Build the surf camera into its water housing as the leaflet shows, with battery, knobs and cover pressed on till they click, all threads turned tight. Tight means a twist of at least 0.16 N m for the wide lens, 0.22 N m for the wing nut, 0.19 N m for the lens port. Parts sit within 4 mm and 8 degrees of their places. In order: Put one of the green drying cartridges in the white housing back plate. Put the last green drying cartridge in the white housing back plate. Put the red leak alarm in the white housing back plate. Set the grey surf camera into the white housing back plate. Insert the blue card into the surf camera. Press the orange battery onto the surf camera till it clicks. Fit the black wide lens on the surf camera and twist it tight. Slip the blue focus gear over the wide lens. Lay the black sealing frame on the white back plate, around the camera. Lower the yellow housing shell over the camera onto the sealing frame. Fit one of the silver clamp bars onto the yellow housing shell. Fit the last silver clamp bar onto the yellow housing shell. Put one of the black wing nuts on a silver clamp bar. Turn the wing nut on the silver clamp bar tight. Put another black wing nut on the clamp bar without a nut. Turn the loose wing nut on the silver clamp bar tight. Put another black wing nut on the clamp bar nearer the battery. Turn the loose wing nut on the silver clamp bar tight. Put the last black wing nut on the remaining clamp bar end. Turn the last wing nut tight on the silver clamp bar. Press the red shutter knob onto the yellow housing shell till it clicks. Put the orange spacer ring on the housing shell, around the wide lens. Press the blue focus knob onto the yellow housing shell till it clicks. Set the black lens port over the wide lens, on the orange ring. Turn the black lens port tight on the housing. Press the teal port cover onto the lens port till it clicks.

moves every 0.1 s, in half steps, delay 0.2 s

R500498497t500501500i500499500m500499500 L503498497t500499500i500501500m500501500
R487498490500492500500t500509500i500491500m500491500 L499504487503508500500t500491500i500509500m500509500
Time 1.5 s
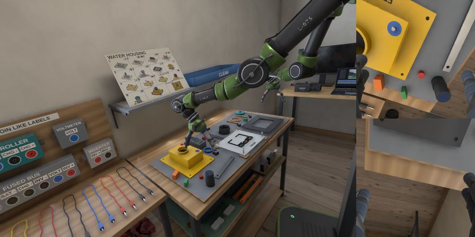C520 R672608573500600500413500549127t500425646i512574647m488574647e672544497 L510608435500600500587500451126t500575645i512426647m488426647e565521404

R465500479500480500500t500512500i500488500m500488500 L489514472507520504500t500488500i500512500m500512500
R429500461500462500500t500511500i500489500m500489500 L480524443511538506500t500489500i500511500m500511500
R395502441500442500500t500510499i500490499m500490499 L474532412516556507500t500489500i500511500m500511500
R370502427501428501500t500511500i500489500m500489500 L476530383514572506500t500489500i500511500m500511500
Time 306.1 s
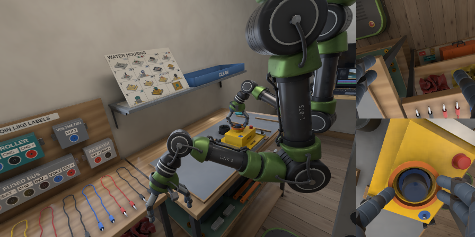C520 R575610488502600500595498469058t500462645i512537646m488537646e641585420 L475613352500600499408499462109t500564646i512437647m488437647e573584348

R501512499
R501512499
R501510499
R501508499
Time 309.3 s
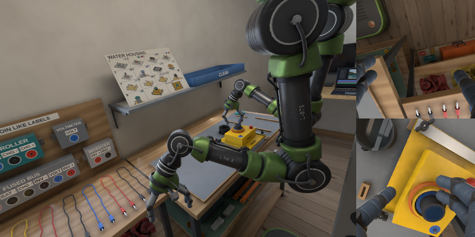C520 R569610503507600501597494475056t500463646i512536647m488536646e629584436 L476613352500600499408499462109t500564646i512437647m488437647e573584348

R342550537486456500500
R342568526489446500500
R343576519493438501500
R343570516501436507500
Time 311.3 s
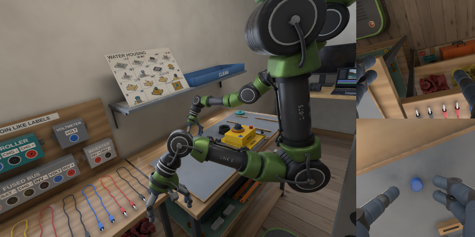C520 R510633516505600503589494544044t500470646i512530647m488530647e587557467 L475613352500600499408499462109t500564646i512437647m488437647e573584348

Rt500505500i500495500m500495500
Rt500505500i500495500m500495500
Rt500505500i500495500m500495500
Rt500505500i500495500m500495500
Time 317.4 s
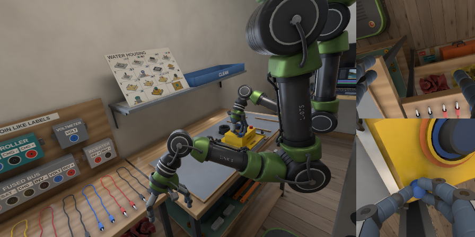C520 R571616468509600505589490545006t500490643i512511645m488514646e643585419 L475613352500600499408499462109t500564646i512437647m488437647e573584348

Rt500534477m500469484
hold
hold
R504502501t500518490i500485493m500483493
R506504500t500499500i500499500m500499500
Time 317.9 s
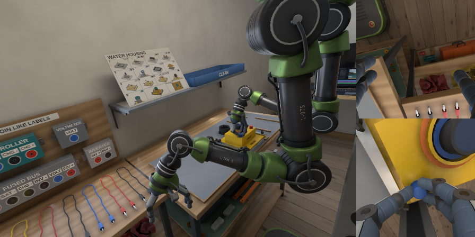C520 R571616468508600505589490545006t500490643i512511645m488515646e643585419 L475613351500600499408499462109t500564646i512437647m488437647e573584348

R506502500t500498500i500501500m500501500
R506500500t500498500i500503500m500502500
Rt500498500i500504500m500504500
R504496499t500492500i500510500m500508500
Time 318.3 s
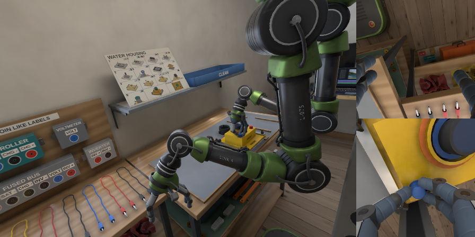C520 R571616468509599505589490545011t500486644i512513645m488517646e643585419 L475613352500600499408499462109t500564646i512437647m488437647e573584348

R504480499t500480501i500520500m500517500
R501458504t500471501i500525501m500522500
R496436527500510500500t500471501i500527501m500526500
R492424557499522501500t500473500i500527500m500527500
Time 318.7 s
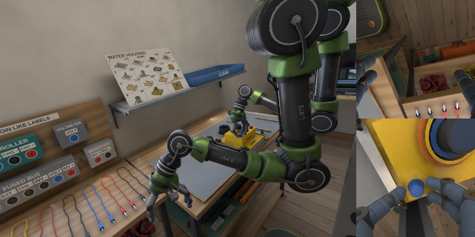C520 R571613468509600505589490545046t500468645i512530646m488532647e643585419 L475613352500600499408499462109t500564646i512437647m488437647e573584348

R487430600499540504500t500475500i500527500m500527500
R483446636497554506500t500482500
R482468660499564507500
R481486670499568507500
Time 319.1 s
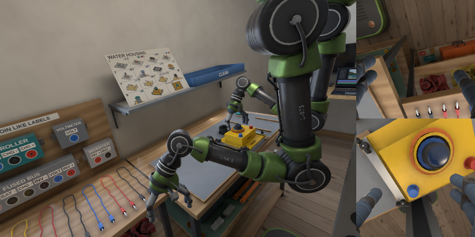C520 R569603481508600502595492529110t500436646i512562647m488563647e634585428 L475613352500600499408499462109t500564646i512437647m488437647e573584348

R481510670501568507500
R482534666501566507500
R483570644504558507500
R488598620503550506500
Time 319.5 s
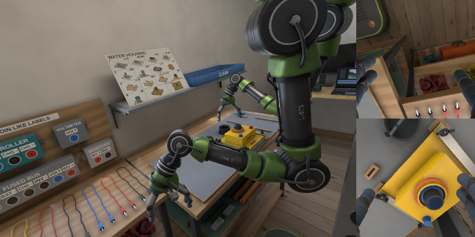C520 R565603508504600498600496492116t500433645i512565647m488566647e625583443 L475613352500600499408499462109t500564646i512437647m488437647e573584348

R493604589504538504500
R496592561504526504500
R499560535504516501500
hold
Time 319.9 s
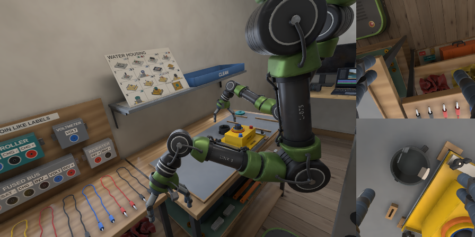C520 R563618525501600498595498468116t500433645i512565647m488566647e623581448 L475613352500600499408499462109t500564646i512437647m488437647e573584348

hold
hold
R500502497
hold
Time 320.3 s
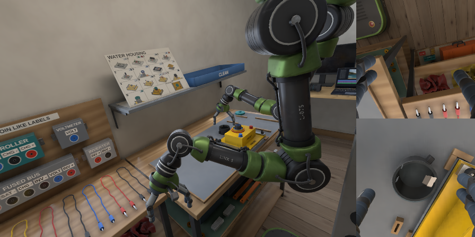C520 R563622527501600499594499465116t500433645i512565647m488566647e623581449 L475613352500600499408499462109t500564646i512437647m488437647e573584348

R500506500501498501500t500505500i500496500m500496500
R500514500
R500524500503498503500t500505500i500496500m500496500
R500530500t500505500i500496500m500496500
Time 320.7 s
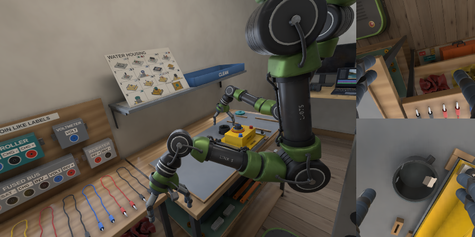C520 R563623527501600500594499466110t500436645i512562647m488563647e623581448 L475613352500600499408499462109t500564646i512437647m488437647e573584348

R500532500t500505500i500496500m500496500
R500528500t500505500i500496500m500496500
R500520500t500505500i500496500m500496500
R500512497t500505500i500496500m500496500
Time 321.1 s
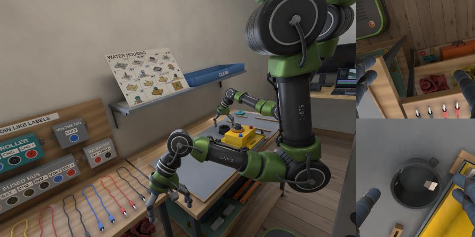C520 R563628527500600501594500466099t500442645i512558647m488558647e624581448 L475613352500600499408499462109t500564646i512437647m488437647e573584348

Rt500505500i500496500m500496500
Rt500505500i500496500m500496500
Rt500505500i500496500m500496500
Rt500505500i500495500m500495500
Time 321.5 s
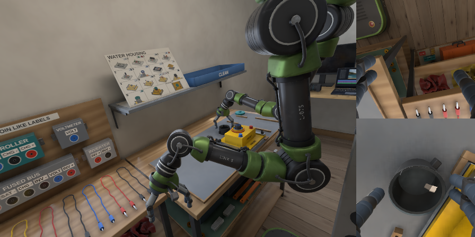C520 R562629527500600501594500466089t500448645i512553647m488554647e624581447 L475613352500600499408499462109t500564646i512437647m488437647e573584348

Rt500505500i500495500m500495500
Rt500505500i500495500m500495500
Rt500505500i500495500m500495500
Rt500505500i500495500m500495500
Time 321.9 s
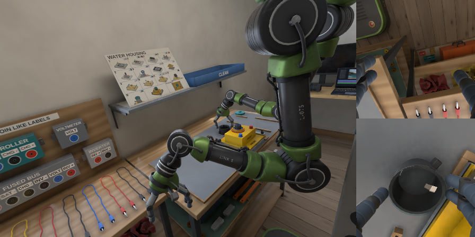C520 R562629527500600501594500466078t500454645i512548647m488548647e624581447 L475613352500600499408499462109t500564646i512437647m488437647e573584348

Rt500505500i500495500m500495500
Rt500500501i500500499m500495500
Rt500507500i500495500
Rt500520497i500485499m500486499
Rt500532492i500476497m500477497
Rt500534490i500473496m500473496
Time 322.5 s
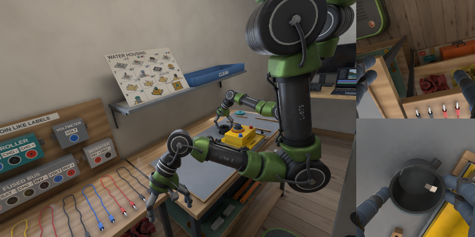C520 R562629527500600501594500466070t500458646i512544646m488544647e624581447 L475613352500600499408499462109t500564646i512437647m488437647e573584348

Rt500534490i500471495m500471495
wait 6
R500490497500498500500
R499480493
R491454475500490500500
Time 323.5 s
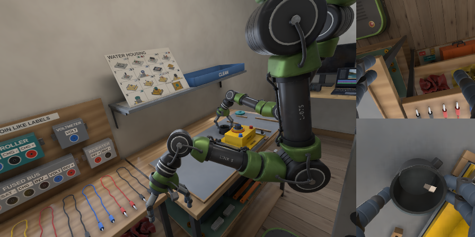C520 R562629527500600501594500466068t500460645i512545646m488544647e624581447 L475613352500600499408499462109t500564646i512437647m488437647e573584348

R483432449500480500500
R469414415500464500500
R462410391500456500500
R463420393499456499500
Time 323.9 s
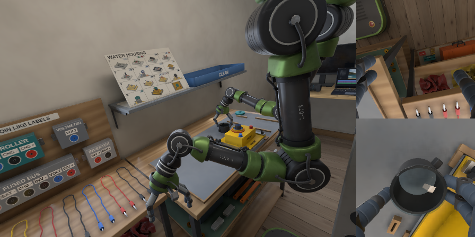C520 R560620521500600501597500475068t500460645i512545646m488544647e624582445 L475613352500600499408499462109t500564646i512437647m488437647e573584348

R470436411499464499500
R481458442499476499500
hold
hold
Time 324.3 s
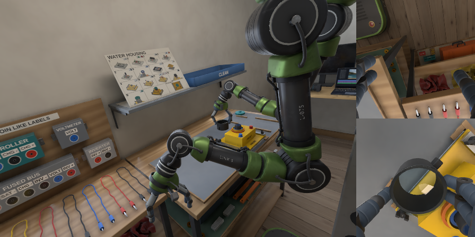C520 R555609506500600501600500496068t500460645i512545646m488544647e623582442 L475613352500600499408499462109t500564646i512437647m488437647e573584348

hold
hold
B500499500
B500493500
B500480500
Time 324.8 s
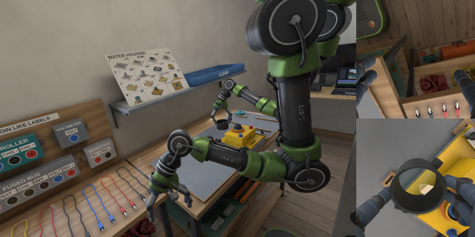C520 R554608505500600501600500498068t500460645i512545646m488544647e623582442 L475613352500600499408499462109t500564646i512437647m488437647e573584348

B500466500
B500453501
B500444501
B500438500
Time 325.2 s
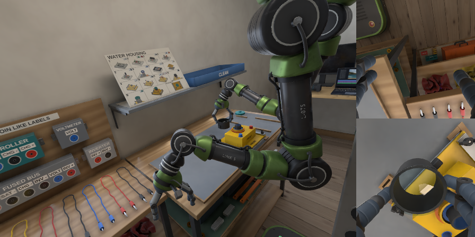C520 R561608510501600501600499498068t500460645i512545646m488544647e633582450 L482614357500600499408500462109t500564646i512437647m488437647e583584356

B500438500
B500440501
B500447501
B500456500
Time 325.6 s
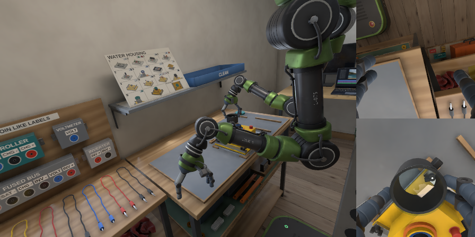C520 R581609528500600500600500498068t500460645i512545646m488544647e652582467 L502613375499600499408499462109t500564646i512437647m488437647e602584373

B500468500
B500481500
hold
hold
